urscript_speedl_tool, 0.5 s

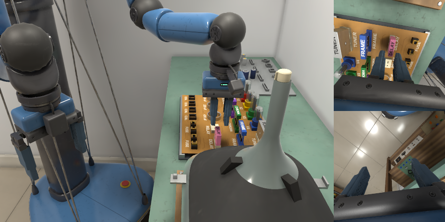R -221 360 438, 0 100 0, 66 0 75, 94. L 127 385 614, 0 100 0, -100 0 8, 22. Base. Camera 1221, -1 51 86, 100 2 0

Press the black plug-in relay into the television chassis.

speedl(in_tool([0.000, 0.000, 0.000, 0.00, 0.00, 0.00]), a=5) # right
rq_move(0) # right
speedl(in_tool([-0.214, -0.041, -0.032, 0.01, 0.00, 0.47]), a=5) # left
rq_move(147) # left
set_base([0.000, 0.000, 0.000])
